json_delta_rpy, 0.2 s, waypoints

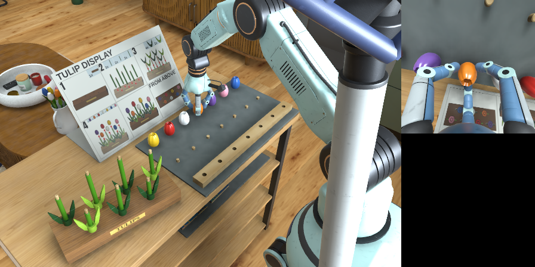R 543 -156 33, 0 0 -100, 28 96 0, 33, tips 0 -26 145, 21 12 145, -20 12 144. Base. Camera -118 590 833, 48 -55 -68, -76 -65 0

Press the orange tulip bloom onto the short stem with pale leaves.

{"arm": {"position": {"x": -0.2, "y": -0.1, "z": -1.3}, "rotation": {"roll": -0.1, "pitch": 0.1, "yaw": 0.2}, "grip": 0.27, "thumb": {"thumb_x": 0.0, "thumb_y": 1.8, "thumb_z": 1.9}, "index": {"index_x": 0.3, "index_y": 0.3, "index_z": 1.8}, "middle": {"middle_x": -0.1, "middle_y": 0.2, "middle_z": 2.5}}, "base": {"forward": 0.3, "left": -0.2, "turn_left": 0.0}}
